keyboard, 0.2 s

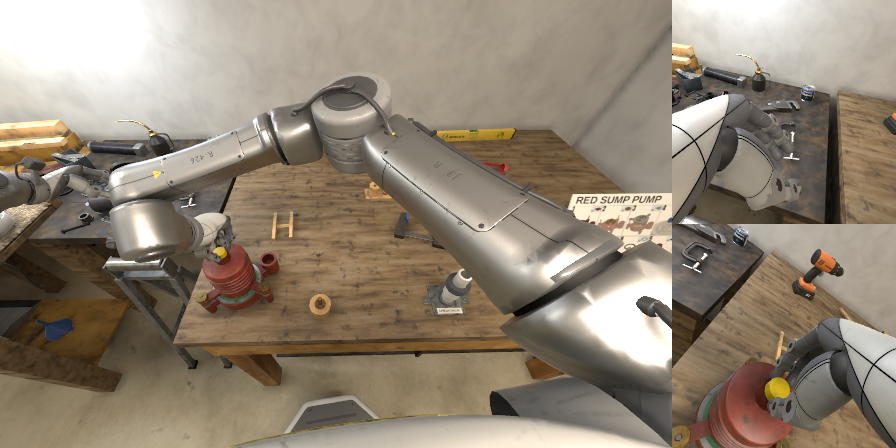R -275 484 333, 0 100 -1, 11 1 99, 19, tips 16 32 134, 27 67 135, 6 69 135, -11 47 60. L -591 447 508, 54 77 35, 54 0 -84, 31, tips 15 -27 134, 25 -74 135, 7 -74 135, -11 -44 71. Base. Camera 689, 0 76 65, 100 0 0

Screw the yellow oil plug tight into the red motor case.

R> e13 x15
